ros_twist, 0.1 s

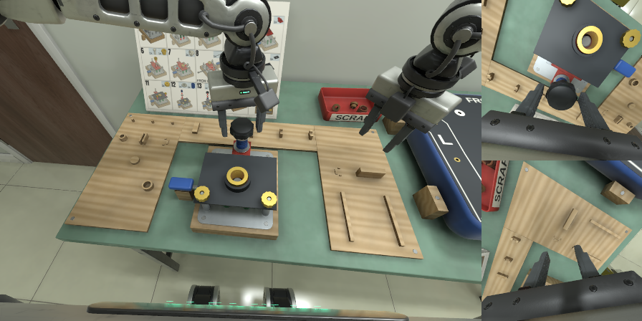R 403 -266 144, 0 0 -100, -79 -61 0, 45. L 422 9 144, 0 0 -100, -21 98 0, 63. Base. Head 2 55. Camera 112 2 467, 57 2 -82, 3 -100 0

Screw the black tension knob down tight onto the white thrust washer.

right_twist: {linear: {x: 0.000, y: 0.000, z: 0.000}, angular: {x: 0.00, y: 0.00, z: 0.00}}
right_gripper: {position: 0.045}
left_twist: {linear: {x: 0.000, y: 0.000, z: 0.000}, angular: {x: 0.00, y: 0.00, z: 1.75}}
left_gripper: {position: 0.063}
cmd_vel: {linear: {x: 0.000, y: 0.000}, angular: {z: 0.00}}
head: {pan: 0.00, tilt: 0.00}
